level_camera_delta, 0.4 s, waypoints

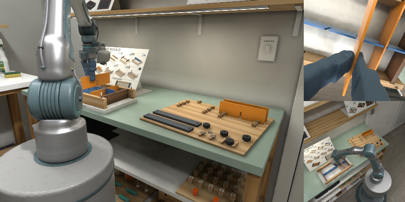R -308 228 1092, 1 100 -1, 82 -1 -58, 3. Base. Camera 359, 0 30 95, 100 -1 0

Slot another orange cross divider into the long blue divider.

R500520500500500500497 B500500500
